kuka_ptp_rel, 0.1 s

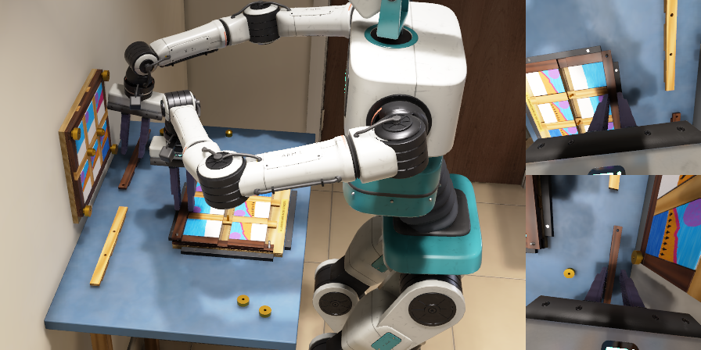R joints 78 17 -83 52 -107 78 -53, 643 -162 46, 15 -1 -99, 99 -2 15, 31. L joints 78 13 -89 80 -101 86 157, 483 22 42, 0 0 -100, 100 0 0, 19. Torso joints 308. Base. Camera 174 1424 1207, 8 -79 -60, -99 -11 1

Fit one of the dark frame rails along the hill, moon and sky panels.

R: PTP_REL {A1 -0.49, A2 -0.29, A3 -0.17, A4 -0.44, A5 -0.19, A6 -0.59, A7 -0.03}
L: PTP_REL {A1 -0.08, A2 0.03, A3 -0.05, A4 0.01, A5 -0.07, A6 -0.09, A7 0.00}
L: GRIP(8.6)
